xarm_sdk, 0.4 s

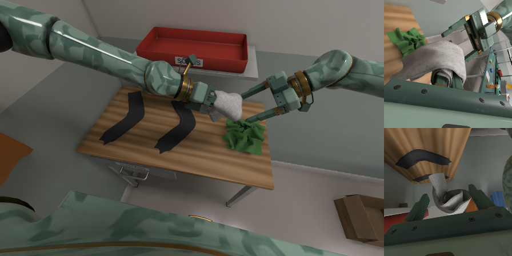R 469 -98 1096, -13 77 -63, -98 -21 -5, 89. L 446 -17 1113, 22 -85 -47, -62 -50 60, 6. Base. Head 11 54. Camera 115 14 1433, 57 12 -81, 20 -98 0
right.set_servo_cartesian([469.2, -97.9, 1095.7, -175.0, 51.0, -74.0])
right.set_gripper_position(685)
left.set_servo_cartesian([446.3, -17.3, 1113.0, 127.9, -39.9, -12.0])
left.set_gripper_position(45)
base.move(0.0, 0.0, 0.0)
head.move(11.4, 54.4)

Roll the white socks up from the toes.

right.set_servo_cartesian([469.1, -100.2, 1105.0, -175.7, 57.3, -73.8])
right.set_gripper_position(639)
left.set_servo_cartesian([446.9, -17.0, 1112.8, 121.4, -25.6, -0.4])
left.set_gripper_position(50)
base.move(0.1, -0.1, 0.0)
